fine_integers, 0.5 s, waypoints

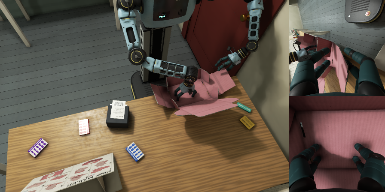R 447 27 16, 0 0 -100, -3 100 0, 84, tips 18 -50 131, 19 50 131, -19 50 131, -19 -51 132. L 347 297 75, 3 -74 -67, -3 67 -74, 34, tips 19 25 131, 19 -25 131, -19 -25 131, -19 27 132. Base. Camera 1014 -392 1140, -48 13 -87, 26 97 0
44714,2703,1633,-430,31380,-70,8438,1827,-5015,13138,1857,5043,13076,-1857,5004,13090,-1857,-5057,13159,34723,29667,7451,-574,28545,-12638,3410,1874,2529,13107,1857,-2501,13085,-1857,-2491,13146,-1857,2659,13159,0,0,0

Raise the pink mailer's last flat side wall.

44684,2509,944,-410,31420,35,8139,1897,-4911,13184,1857,4898,13189,-1857,4999,13146,-1857,-5057,13059,35254,27952,10577,-587,28566,-12619,3398,1874,2532,13104,1857,-2509,13080,-1857,-2479,13149,-1857,2395,13058,4,0,-1
